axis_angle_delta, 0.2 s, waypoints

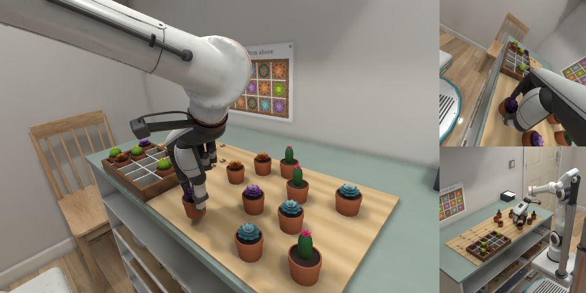R 444 -12 83, 0 0 -100, 26 97 0, 27, tips 21 32 177, 21 100 178, 9 62 95, -14 58 85, -30 58 76. Base. Camera 201 -396 375, 61 70 -39, 72 -68 -10

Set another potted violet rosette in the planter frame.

position: -0.1 4.2 2.3; rotation: 0.49 0.81 0.33 0.2; gripper: 1.2; thumb: 0.1 0.7 -0.1; index: 0.1 -0.6 -0.1; middle: 0.0 0.0 -0.3; ring: -0.1 0.1 -0.2; little: 0.0 0.1 -0.2
base: 0.0 0.0 0.0
